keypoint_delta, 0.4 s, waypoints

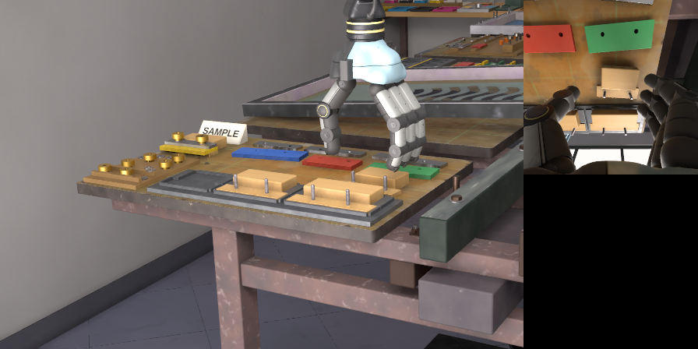R 149 364 1365, -1 100 0, 79 1 -62, 108, tips 0 -67 176, 30 65 179, 0 64 178, -30 65 178. Base. Camera 431, -2 28 96, 100 6 0

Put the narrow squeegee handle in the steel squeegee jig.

R523508501500501504505499496t500500500i500500500m500500500r500501500 B500500500
